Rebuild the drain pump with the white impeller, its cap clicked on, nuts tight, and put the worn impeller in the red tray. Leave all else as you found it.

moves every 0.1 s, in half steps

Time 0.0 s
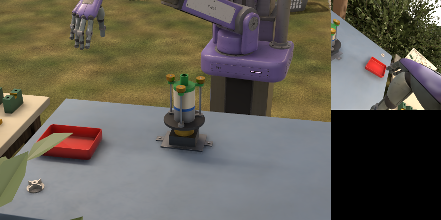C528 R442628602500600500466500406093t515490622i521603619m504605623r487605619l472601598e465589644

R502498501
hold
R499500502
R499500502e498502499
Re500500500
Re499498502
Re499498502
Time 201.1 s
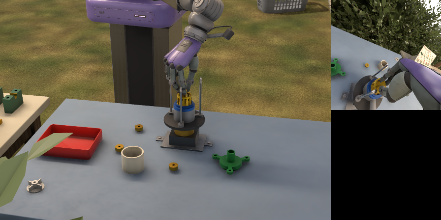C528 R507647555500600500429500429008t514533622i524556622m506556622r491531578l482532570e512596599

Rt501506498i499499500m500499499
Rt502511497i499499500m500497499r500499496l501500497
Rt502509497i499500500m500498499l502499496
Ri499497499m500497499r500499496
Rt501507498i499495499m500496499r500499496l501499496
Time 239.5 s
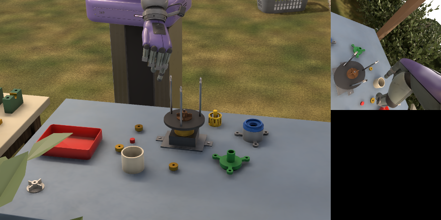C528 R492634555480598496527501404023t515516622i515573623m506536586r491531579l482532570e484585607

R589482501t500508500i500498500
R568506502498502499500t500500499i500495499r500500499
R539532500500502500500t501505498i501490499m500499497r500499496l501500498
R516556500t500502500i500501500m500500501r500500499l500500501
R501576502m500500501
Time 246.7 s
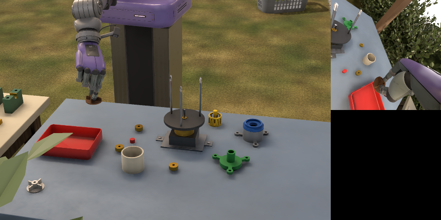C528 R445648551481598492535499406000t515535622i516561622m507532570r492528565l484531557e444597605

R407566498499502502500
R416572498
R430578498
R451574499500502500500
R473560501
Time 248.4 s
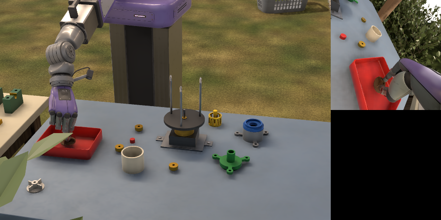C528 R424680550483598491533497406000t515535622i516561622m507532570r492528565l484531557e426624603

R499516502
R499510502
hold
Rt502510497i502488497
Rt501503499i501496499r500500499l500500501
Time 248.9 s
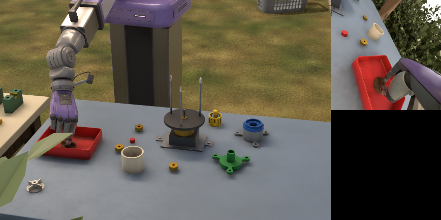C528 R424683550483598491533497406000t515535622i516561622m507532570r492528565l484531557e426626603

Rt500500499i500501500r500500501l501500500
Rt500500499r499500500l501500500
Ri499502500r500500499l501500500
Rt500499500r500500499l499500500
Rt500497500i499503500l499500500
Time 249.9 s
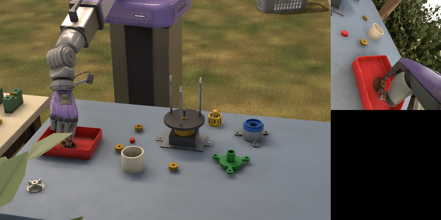C528 R424683550483598491533497406012t515525622i515570623m507533580r492529572l483531564e426626603

Rm499503505r499501503l500500505
Rm500501503
Rm500501503r500501503
Rm500501503r500501503l500501502
Rl500501502
Rl500501502
R499486502
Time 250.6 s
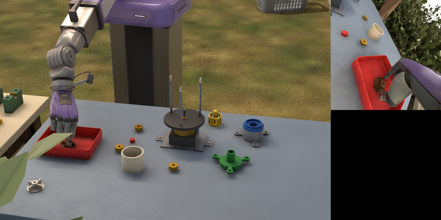C528 R424683550483598491533497406014t515524622i515571623m506536587r491531578l482532570e426626603

R499462502
R499446498
R496446491
R489458470
R482470443500502500500
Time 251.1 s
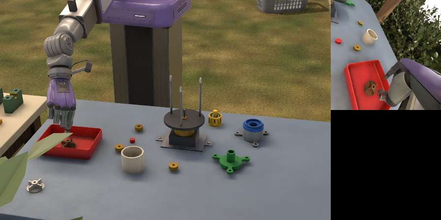C528 R424672547483598491533497406014t515524622i515571623m506536587r491531578l482532570e426617601

R475484417502504501500
R471492399501504502500
R470500390
R468506388499504502500
R469512392499504502500
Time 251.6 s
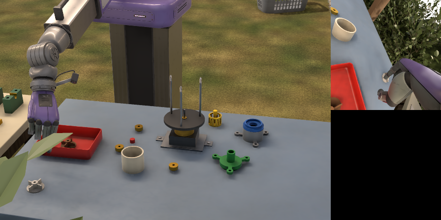C528 R417671522481598493530499405014t515524622i515571623m506536587r491531578l482532570e420617574

R471518401499504502500
R476522419
R484528444499502502500
R491522471
R497510489
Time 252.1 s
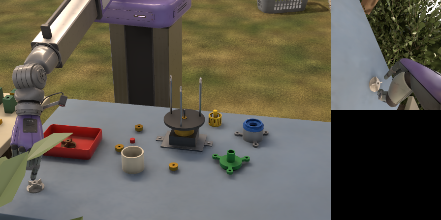C528 R411677503480598495528500404014t515524622i515571623m506536587r491531578l482532570e416622556

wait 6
R499496504
hold
hold
hold
R502508501
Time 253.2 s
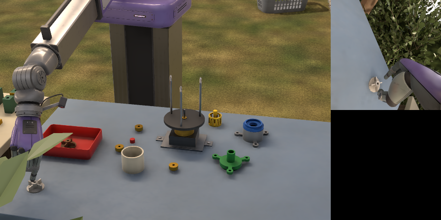C528 R411678503480598494528500404014t515524622i515571623m506536587r491531578l482532570e416623556

R502520499
R502524499
R500520500
R499516502
R499512502
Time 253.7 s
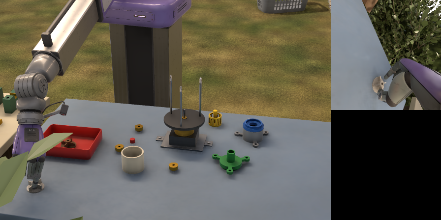C528 R412683502480598494528500404014t515524622i515571623m506536587r491531578l482532570e416627555

hold
hold
Rt500501500i499502500
Rt500504500i499499500
Ri500499500
Rt500504500
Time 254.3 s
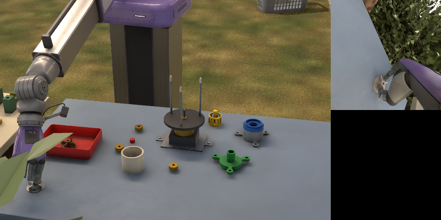C528 R412684502480598494528500404011t515527622i515571623m506536587r491531578l482532570e416628555

Rt500503500i500498500
Rt500503500
Rt500503500i500498500
R499498504t500503500i500498500
Rt500503500i500498500
Rt500503500i500498500
Rt500503500i500498500
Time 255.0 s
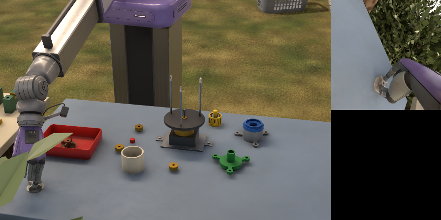C528 R412684502480598494528500404003t515533622i515567623m506536587r491531578l482532570e416628555

Rt500503501i500497500
hold
Rt500503500i501496499
Rt500505499i501495499
Rt500503499i500498500
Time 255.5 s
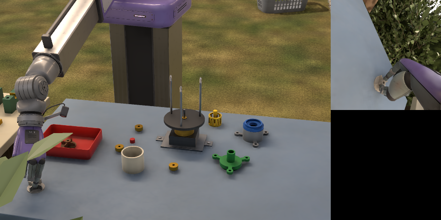C528 R412684502480598494528500404000t515536622i516564622m506536587r491531578l482532570e416628555

Rt501507497i501494499m500499498r500499497l501500499
Rt501511495i501489498m500498496r500499496l501499496
Rm500498496r500499496l502499496
Rm500498496r500499496l502499496
Rt501511496i502489497m501498496r500499496l502500496
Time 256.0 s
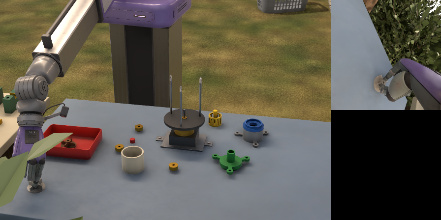C528 R412684502480598494528500404000t515537621i516562622m506534583r492530575l483531566e416628555

Rt501512496m501498496r500499496l501499496
Rm500499496r500499496l501499496
Rt501513495m500499496r500499496l500500496
R499488502i501488497m500499496r500499496
R503472505t502513495m500499496r500499496
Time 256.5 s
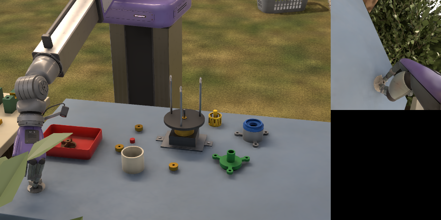C528 R412684502480598494528500404000t515538621i516563622m507532578r492529569l484530559e416628555

R515456512i502487497m500499496r500499496l500501498
R537444523m500499496r500500496
R555438534t502513495m500500496
R570432542t502514495i502486497r500500497
R577436546m500501498r500501497
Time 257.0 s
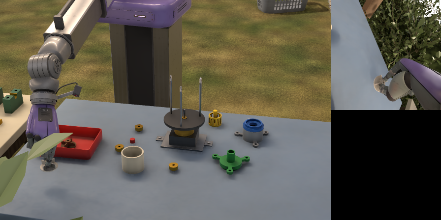C528 R422670508480598494528500404000t516538621i516563622m507532572r492528565l483531557e426616562

R581438547500502500500m500501498
R584440550t502515494
R584440550
R584442550
R584444550
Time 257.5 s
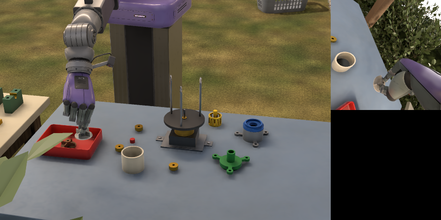C528 R444655520479598494527500404000t516537622i516561622m507533570r492529564l483531556e445603574

R584448550501502498500
R584448550
R586450550
R586450550
R587452553500500500500
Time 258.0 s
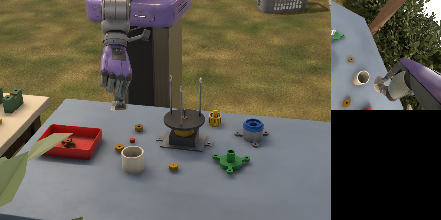C528 R466642533480598494526499403000t516537622i516561622m507533570r492529564l483531556e464592587

R587454553
R591456554500502500500
R590458551
R591462554
R591468554
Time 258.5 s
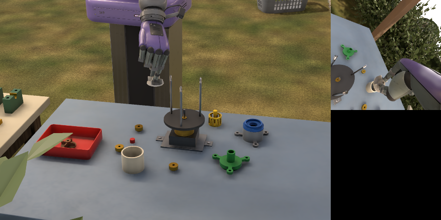C528 R490631546479598494525499403000t516537622i516561622m507533570r492529564l483531556e483583600

R584478550
R573492543
R552512531501502498500
R528536518
R510560509
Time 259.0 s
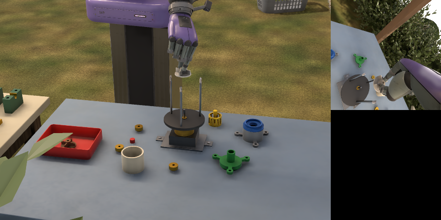C528 R506632555479598494524499403000t516537622i516561622m507533570r492529564l483531556e496584608

R501580504
R499588502
R498580501
R498562501
R498544501
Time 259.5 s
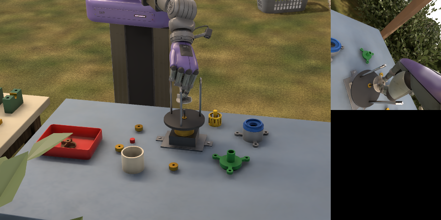C528 R507652556480598494524499403000t516537622i516561622m507533570r492529564l483531556e497600608

R498526501
hold
hold
R499498502
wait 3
R498500501499500502500
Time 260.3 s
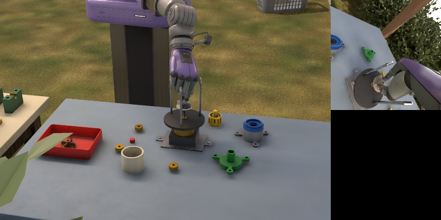C528 R507656556480598494524499403000t516537622i516561622m507533570r492529564l483531556e497603608

R498504499497500503500
R500508500
R499508502498500501500
R498504501
R498502501
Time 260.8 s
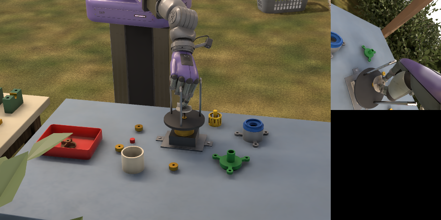C528 R507658555478597493524498403000t516537622i516561622m507533570r492529564l483531556e497605608

R500504500
R500508500
R498510501
R498510501
R498510501
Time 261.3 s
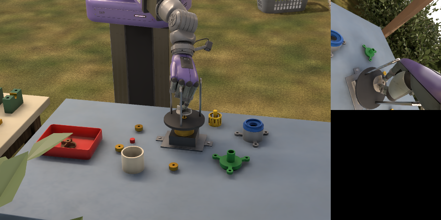C528 R507660555478597493524498403000t516537622i516561622m507533570r492529564l483531556e497607608

R499510502
R499510502
R499510502t503516494i501488497
R498510501
R498506501
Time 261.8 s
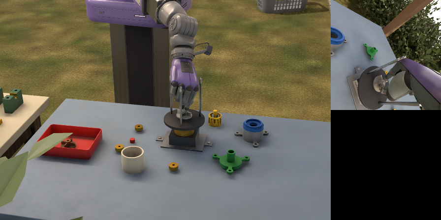C528 R507663555478597493524498403000t516537622i516561622m507533570r492529564l483531556e497610608

R499504502
R499502502
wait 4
Rt501508497i501494499r500500499
Rt500499500i500499500r500500501l501500500
Ri500501500r499500500l499500500
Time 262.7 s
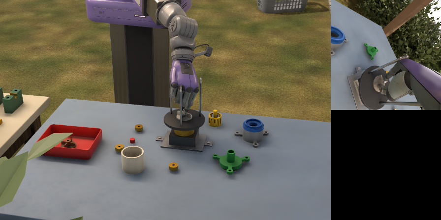C528 R507664555478597493524498403000t516536622i516562622m507533570r492529565l483531556e497610608

Rr500500499l499500500
Rt500499500i500501500r500500499l500500501
Ri500501500l501500500
Rt500495500i499505501m500500501r500500501l501500501
Rt500491500i499509501m500502505r500501507l500500506
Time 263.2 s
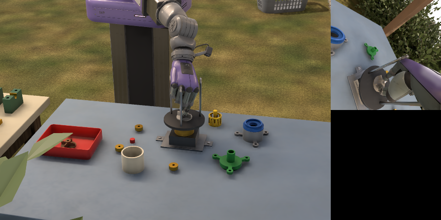C528 R507664555478597493524498403002t516532622i515566623m507533571r492529565l483531557e497610608

Rt499490499m500501510r499501506l500500509
Ri500504500m500502512l500501510
Rt499497500i500500499r499501503l500501505
Ri500499500m500501503r500501503l500501504
Rm499501503r500501503
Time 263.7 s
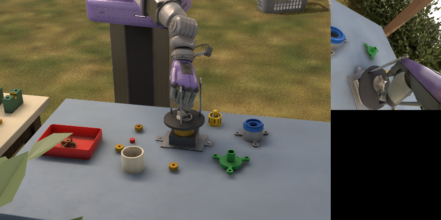C528 R507664555478597493524498403014t515524622i515571623m507535583r492531574l482532566e497610608

Rm499501503r500501503
Rr500501503l500501502
Rm500501502r500500502l500501502
hold
Rr500500501l500500502
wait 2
R498500499
hold
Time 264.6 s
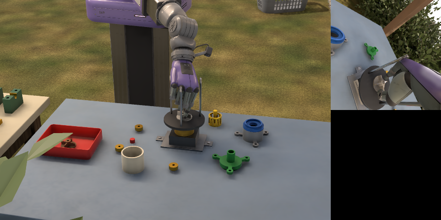C528 R507664555478597493524498403015t515524622i515571623m506536586r492532578l482533570e497610608

hold
hold
R498478501
R498454501
R498428501
R499412502
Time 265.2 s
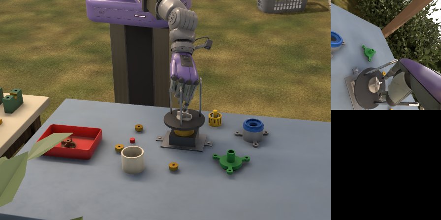C528 R507656555478597493524498403015t515524622i515571623m506536586r492532578l482533570e497604608

R499402502
R499404502
R498414501
R498432501
R498462501
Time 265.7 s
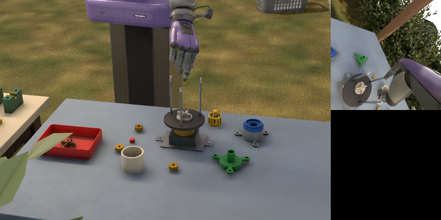C528 R507634555478597493524498403015t515524622i515571623m506536586r492532578l482533570e497586608

R498486499
hold
R499498502
hold
hold
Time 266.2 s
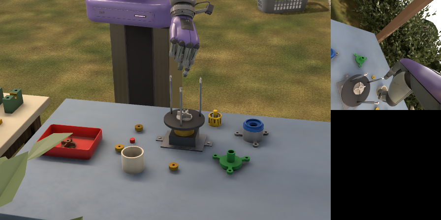C528 R507633555478597493524498403015t515524622i515571623m506536586r492532578l482533570e497585608

R498498501
Rt500496501i500505500
Rt500486502i500516500
Rt500475501i500526497
Rt500471499i501527495
Rt500478498
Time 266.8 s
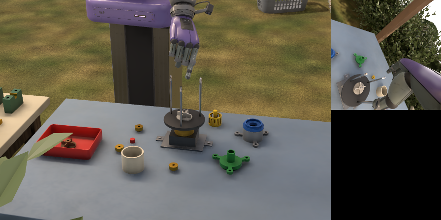C528 R507633555478597493524498403055t515497624i515598620m506537587r492532578l482533570e497585608

hold
hold
hold
R481490501500498500500t500502500i500498501
R463486500t500506500i499495502
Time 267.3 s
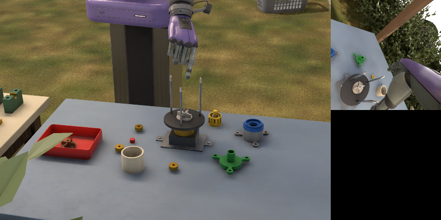C528 R504632555478597492525498403064t515491622i516602619m506537587r492532578l482533570e496584608

R438496500501496498500t500509500i499492502
R421514501501496498500t500510500i499491503
R409536500500496500500t500509499i500491501
R411552501500496500500t500510493i500491495
R417568500500494500500t500511488i500490490
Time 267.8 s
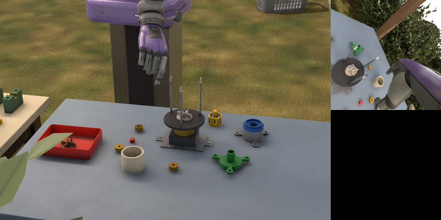C528 R484640555479597492528498404041t515507619i515588619m506537587r492532578l482533570e479589609

R427576501500494500500t500509487i501490485
R437586502502494501500t501509490i502490488
R448592500502496499500t502509493i502490493
R460598502501496498500t502510495i502490497
R468598502500496500500t501510497i500494499
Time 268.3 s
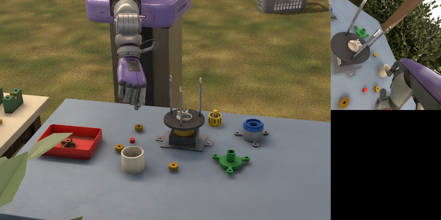C528 R472661555480598492533499405020t517520605i517573605m506537587r492532578l482533570e466607608

R479594503500494500500t500505499i500495500
R487586501t500504500i500497500
R493570502500496500500t500500499r500500499
R495548503t500498500
R498524501t500501500
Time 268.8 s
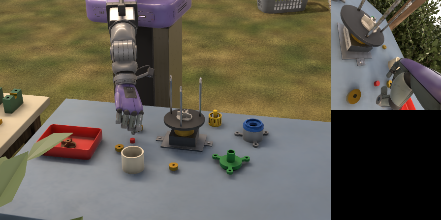C528 R468682555480598492536499407013t517525604i517568605m506536586r492532578l482533570e463624607

Rt500502500i500497499
Rt500501500i500499500
Rt500501500
Ri500501500
Ri500501500
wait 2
R498512501
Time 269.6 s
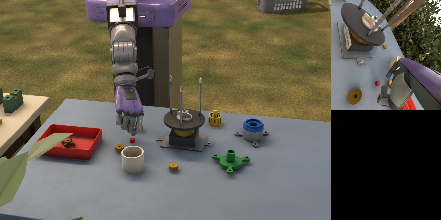C528 R469682555480598492536499407010t517528604i518568605m506537587r492532578l482533570e463624607

R498526501502500499500
R498530501
R499528502
R499520502
R498514501
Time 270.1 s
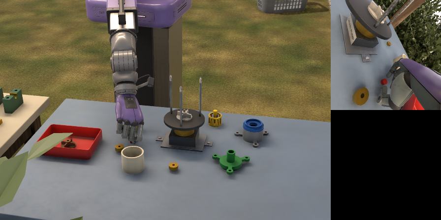C528 R469689555481598493536500407010t517528604i518568605m506537587r492532578l482533570e463630606

hold
R499502502
hold
Rt500503500i500497500
R498498501t500505500i500495500
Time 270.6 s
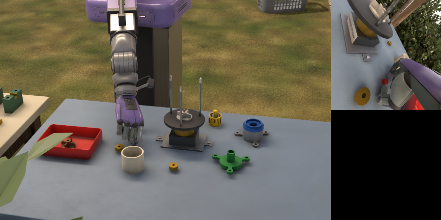C528 R469690555481598493536500407008t517529604i518567605m506537586r492532578l482533570e463631606

hold
Ri501495499
Ri501495499
Rt501501500i501495499
Rt501502500i501495499
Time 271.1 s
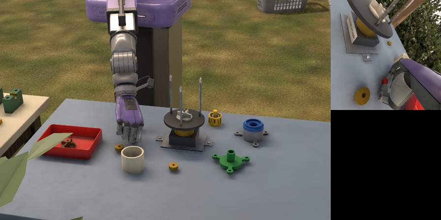C528 R468690555481598493536500407001t517532604i519560605m506537586r492532578l482533570e462631606

Rt500500499i500499499
Rt500502498i500497498m500499498r500499498l501499499
Rt500505497i500496497m500498496r500499496l502499496
Rm500498496
Rt500506498i501494497m500498496r500499496l502499496
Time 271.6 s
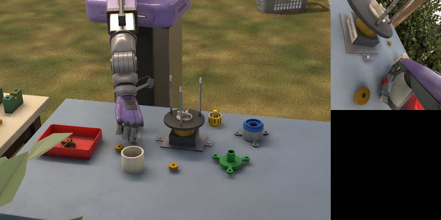C528 R468690555481598493536500407000t518534603i519559604m506535583r492531575l483531566e462631606

Ri501493497m500498496r500499496l501499496
Rm500499496r500499496l501499496
Rm500499496r500499496l501499496
Rt500504498i501494497
Rt500501499i500498499m500500501r500500501l500500501
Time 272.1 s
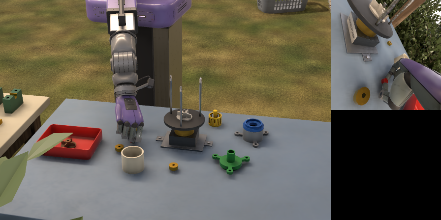C528 R468690555481598493536500407000t517535604i519559604m506533578r492529570l484530561e462631606

Rt500499500i500500499r500501502
Ri500501500
Rt500498500m500500501l500501502
Ri500501500m500500501
Rt500496499i499503500l500500501
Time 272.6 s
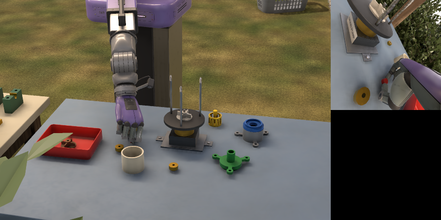C528 R468690555481598493536500407000t517533604i518562605m507533580r492530573l483531564e462631606

Rt500493501i499508501m500501502r500500502l500500502
Rm500501503r499501503
Rt500497500i499504500m500501503l499502504
Rm500501503r499501503l499502504
Rt500501499m500501503r500500502l500502504
